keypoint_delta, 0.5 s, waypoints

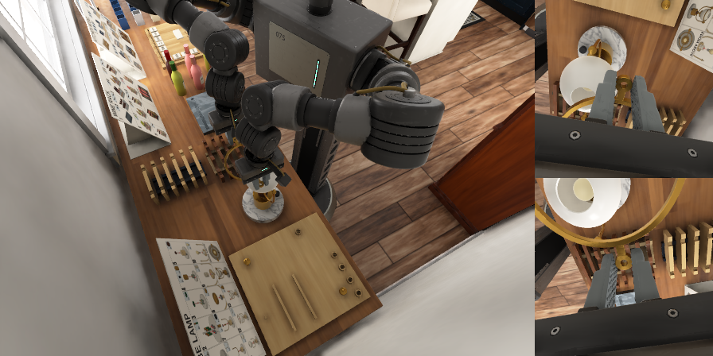R -94 677 514, 1 100 1, -89 1 -46, 17. L -15 675 363, 1 100 0, -89 1 -46, 17. Base. Camera 1079, 0 87 49, 100 0 0

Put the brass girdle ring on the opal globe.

R509498498482500492514500508 L508498498513500509482501493
